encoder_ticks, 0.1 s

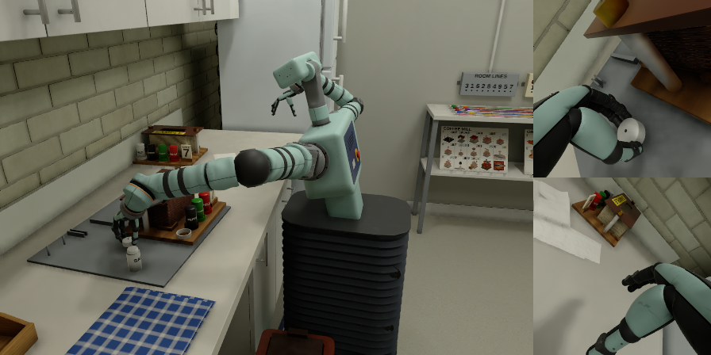R joints -30 83 88 134 137 -111 70, 327 -391 193, 0 0 -100, 100 0 0, 81, tips 13 -10 103, 18 89 104, 3 90 105. L joints 112 107 -115 86 138 -47 -16, 527 540 39, 0 0 -100, -97 23 0, 28, tips 12 -19 104, 20 -60 105, 5 -60 105. Torso joints 147. Base. Camera -150 1392 640, 28 -88 -38, -95 -30 -1
1707,2990,3044,3567,3604,782,2840,81,13,-10,103,18,89,104,3,90,105,3323,3270,744,3021,3617,1518,1861,28,12,-19,104,20,-60,105,5,-60,105,147,0,0,2048

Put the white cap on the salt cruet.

1706,2990,3045,3568,3605,781,2841,81,13,-10,103,18,89,104,3,90,105,3358,3312,782,3038,3545,1449,1995,14,13,-23,104,20,-57,105,5,-57,104,147,0,0,2048
